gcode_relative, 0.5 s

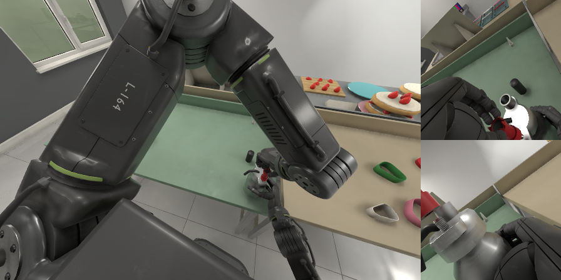R 420 -16 881, 33 92 -20, 94 -34 1, 66, tips 14 0 104, 18 78 105, 4 79 105, -9 79 102, -22 76 91. L 391 -26 1022, 0 0 -100, -82 -57 0, 16, tips 13 -25 104, 20 -53 106, 5 -54 105, -9 -36 47, -18 -35 43. Base. Head 27 48. Camera 121 35 1398, 59 30 -75, 45 -89 0

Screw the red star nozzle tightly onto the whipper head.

T1 G91 G1 X0.0 Y0.0 Z0.0 A0.0 B0.0 C0.0 S51.3
T2 G91 G1 X0.3 Y-2.3 Z-10.4 A2.0 B-0.5 C-0.1 S0.0
T2 M100 (thumb) 0.1 -7.3 -3.2
T2 M100 (index) -0.5 3.5 -1.4
T2 M100 (middle) 0.0 2.3 -1.1
